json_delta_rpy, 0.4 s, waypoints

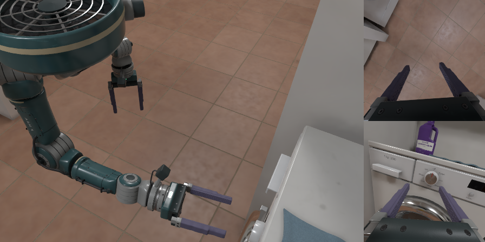R 387 -514 768, 85 -53 -5, -52 -84 14, 80. L 244 6 659, -3 -15 -99, -100 10 1, 80. Camera 197 -806 1433, 20 66 -73, 96 -28 1

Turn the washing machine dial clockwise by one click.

{"right": {"position": {"x": 44.6, "y": -52.3, "z": 7.9}, "rotation": {"roll": 5.5, "pitch": -6.8, "yaw": -13.8}}, "left": {"position": {"x": -0.1, "y": -0.2, "z": -0.1}, "rotation": {"roll": 0.0, "pitch": 0.1, "yaw": 0.0}}}
